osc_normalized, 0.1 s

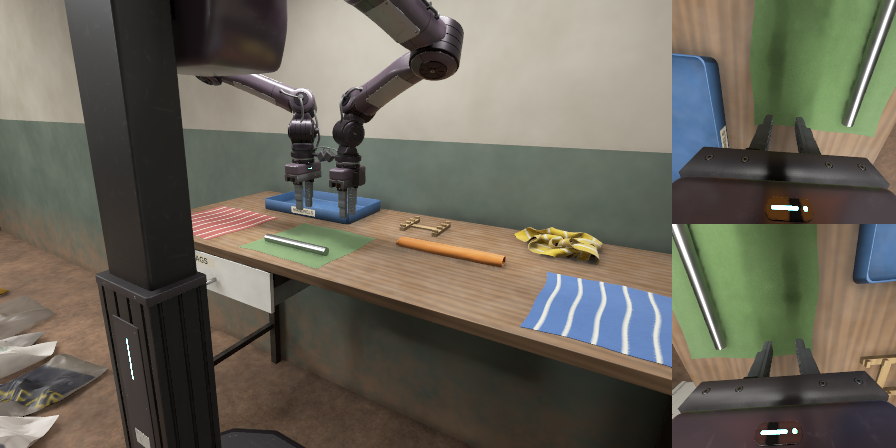R 417 -75 932, 0 0 -100, 100 0 0, 32. L 418 75 933, 1 0 -100, -100 0 -1, 32. Base. Camera -459 -627 1202, 80 54 -28, 56 -83 0

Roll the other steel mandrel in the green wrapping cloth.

[-0.115, -0.004, -0.005, 0.000, 0.000, 0.000, 0.41, -0.113, 0.002, -0.005, 0.000, 0.000, 0.000, 0.42, 0.000, 0.000, 0.000]
